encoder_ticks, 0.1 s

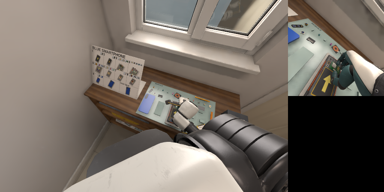R joints -35 28 126 -11 -70 68, 260 -379 49, 0 0 -100, 71 -70 -1, 10, tips 18 29 107, 17 65 108, 7 44 74, -10 40 66, -21 39 59. Torso joints 380. Base. Camera 62 -32 708, 49 -21 -85, -39 -92 0
1651,2368,3477,1920,1252,2818,10,18,29,107,17,65,108,7,44,74,-10,40,66,-21,39,59,380,0,0,2048

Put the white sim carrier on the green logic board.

1652,2367,3478,1919,1252,2816,10,18,29,107,17,65,108,7,44,73,-10,41,66,-21,39,59,380,2,1,2021
